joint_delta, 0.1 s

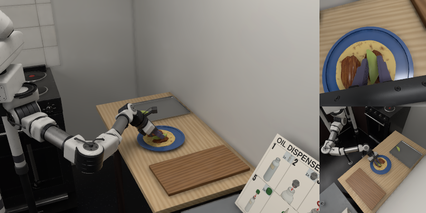R joints 47 81 -96 120 -140 65 64, 788 153 46, 66 24 -71, 33 -94 0, 20. Torso joints 656. Base. Camera 660 -1192 863, 9 89 -44, 99 -10 -2

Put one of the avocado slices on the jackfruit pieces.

R500500500500500500500515 B500500500
